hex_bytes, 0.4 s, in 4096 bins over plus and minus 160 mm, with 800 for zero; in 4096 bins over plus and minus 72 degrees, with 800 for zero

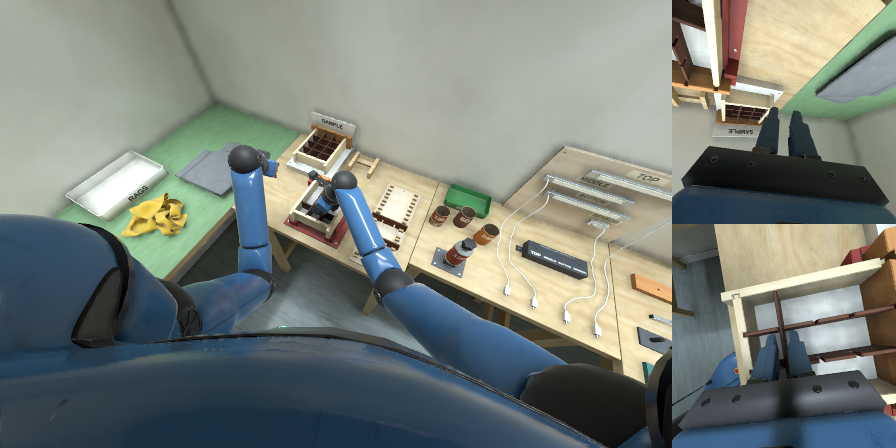R -69 690 489, -42 88 23, 48 0 88, 18. L -230 562 565, -3 76 64, -97 -19 18, 18. Base. Camera 771, 0 85 52, 100 0 0

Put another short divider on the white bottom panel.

8BC8045CE800800800CF6800800800800800800CEB800800800
